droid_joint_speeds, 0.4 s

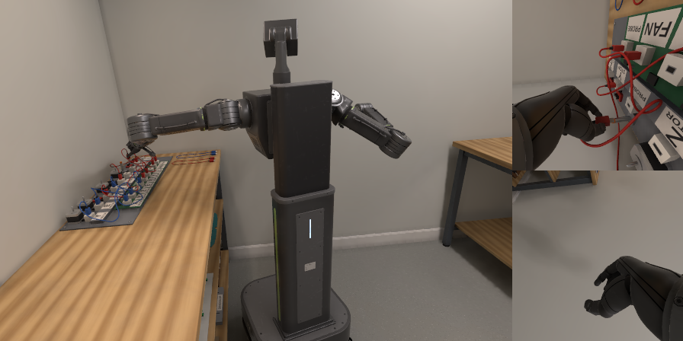R joints -49 37 61 133 68 -48 -58, 344 -495 138, 51 -52 -68, 78 61 12, 17, tips 13 19 104, 13 60 105, 5 36 62, -8 34 55, -18 33 50. L joints 68 84 -87 88 18 -30 26, 546 616 103, 28 71 -65, -96 25 -14, 2, tips 10 -31 103, 13 -53 106, 6 -38 53, -9 -36 47, -18 -35 43. Torso joints 689. Base. Camera -1012 463 526, 89 -29 -36, -33 -94 -6

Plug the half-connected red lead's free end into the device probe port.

[0.00, 0.00, -0.01, 0.00, 0.00, 0.00, 0.00, 0.80, 0.000, 0.000, 0.000, 0.000, 0.000, 0.000, 0.000, 0.000, 0.000, 0.000, 0.000, 0.000, 0.000, 0.000, 0.000, 0.14, -0.25, -0.26, -0.27, -0.20, 0.03, 0.26, 1.00, 0.000, 0.000, 0.000, 0.000, 0.000, 0.000, 0.000, 0.000, 0.000, 0.000, 0.000, 0.000, 0.000, 0.000, 0.000, 0.002, 0.000, 0.000, 0.000]
